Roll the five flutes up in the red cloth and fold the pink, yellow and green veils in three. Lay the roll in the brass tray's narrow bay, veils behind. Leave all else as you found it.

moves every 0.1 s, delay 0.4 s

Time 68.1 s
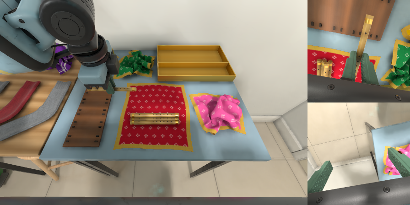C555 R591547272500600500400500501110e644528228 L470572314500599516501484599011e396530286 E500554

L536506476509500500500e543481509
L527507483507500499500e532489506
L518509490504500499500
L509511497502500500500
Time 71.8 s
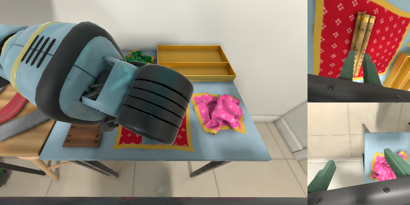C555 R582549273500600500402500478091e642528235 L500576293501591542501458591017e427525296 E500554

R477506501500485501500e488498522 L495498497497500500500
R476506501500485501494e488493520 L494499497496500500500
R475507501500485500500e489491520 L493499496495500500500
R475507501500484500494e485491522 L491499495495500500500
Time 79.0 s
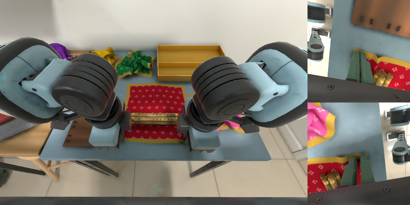C555 R523586282500600500499500400009e600541286 L476587282500600500501500600001e399538288 E500554

L499503501
R500502500
L500502501
hold
R500503500
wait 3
R500502500
hold
hold
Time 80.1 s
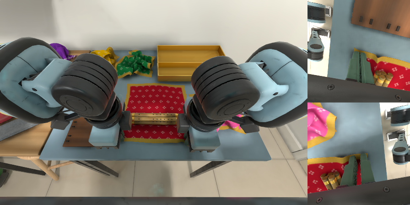C555 R523585282500600500499500400009e600541286 L476587282500600500501500600001e399538288 E500554

hold
R500503500
hold
hold
hold
R500502500
hold
hold
R500503500
hold
hold
hold
R500502500 L499503501
hold
L500502500
R500503500
hold
hold
hold
R500502500
hold
hold
R500503500
hold
hold
R500502500
L500503501
hold
R500503500 L499502500
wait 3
R500502500
hold
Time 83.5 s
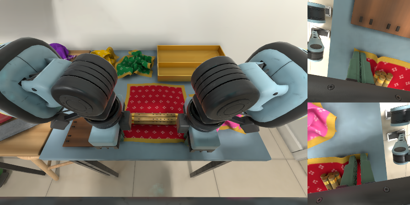C555 R523586282500600500499500400009e600541286 L476587282500600500501500600001e399538288 E500554

hold
R500503500
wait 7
R500503499 L500503499
R500503498 L500503498
R500503497 L500503496
R500503496 L500503495
R501503495 L499503495
R501503495 L499503495
R500503495 L500503495
R500503496 L500503496
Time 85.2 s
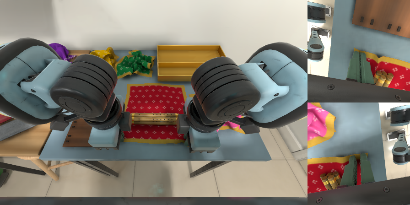C555 R523586281500600501499501400009e600541286 L476587281500600500501500600001e399538288 E500554

R500503497 L500503497
R501503497 L499503497
R501502498 L499502498
R500501499 L500501499
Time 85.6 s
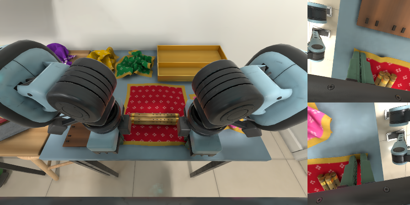C555 R523586279500600501499501400009e600541286 L476587280500600500501500600001e399538288 E500554

R500499499 L500499499
R500498500 L500498500500500501508
R500498501 L500498501
R500499501500500500513 L500499501500500500519
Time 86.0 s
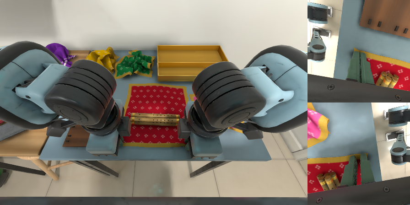C555 R523585278500600500499500400009e600541286 L476587279500600500501500600001e399538288 E500554

R500500502 L500499502
R500500504500500500518 L500500504500500500512
R500500505 L500500505
R500501505500500500512 L499501505500500500512
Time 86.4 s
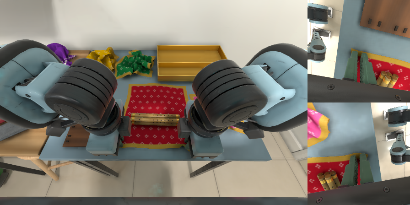C555 R523585278500600500499500400006e600541286 L476586279500600500501500600007e399538288 E500554

R500501505 L499500505
R500500504 L500500504
L500500503
hold
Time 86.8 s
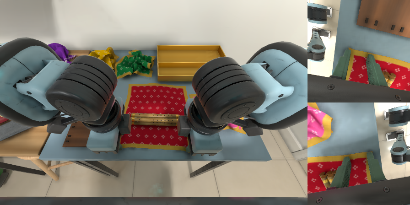C555 R523585280500600500499500400032e600541286 L476586280500600500501500600032e399538288 E500554

hold
hold
R499500497500500500497 L501500497500500500497
R499500494500500500496 L501500496500500500496
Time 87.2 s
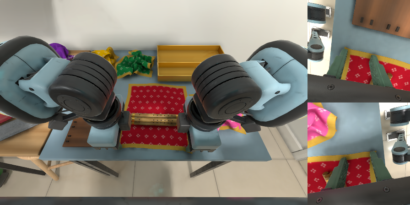C555 R523585281500600500499500400044e600541286 L475586282500600500501500600044e399538288 E500554

R499500493 L501501496
R500501494 L501501496
R500502496 L501501498
R500502499 L500502500
hold
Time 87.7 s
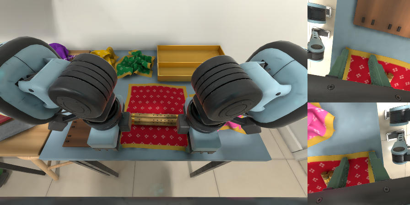C555 R523585280500600500499500400040e600541286 L476586281500600500501500600040e399538288 E500554

R500501500
L500500500
hold
hold
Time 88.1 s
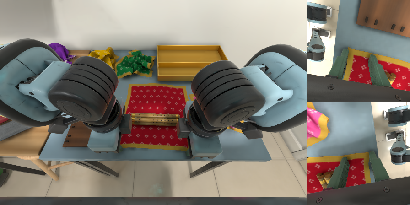C555 R523585278500600500499500400040e600541286 L476587280500600500501500600040e399538288 E500554

R500501500 L500501500
R500502500 L500503500
R500503500 L500504500
R500504500
L500503500
hold
hold
hold
L500503500499500500500
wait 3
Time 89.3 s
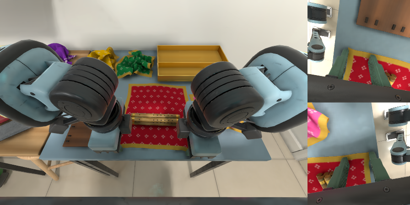C555 R523586279500600501499501400040e600542286 L476587280500600500501500600040e399538288 E500554

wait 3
R500503501499500500496 L500503501499500500496
hold
R500503502500500500496 L500503502500500500496
R500503503 L500503502
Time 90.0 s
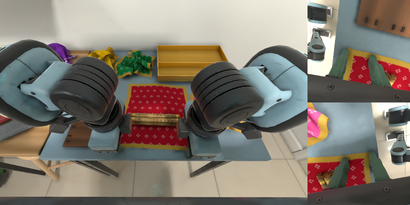C555 R523586279500600501499501400040e600542286 L476587280500600499501501600040e399538288 E500554

R500503503499500500496 L500503503499500500496
R500503503 L500503503
R500504503500500500496 L500504503500500500496
hold
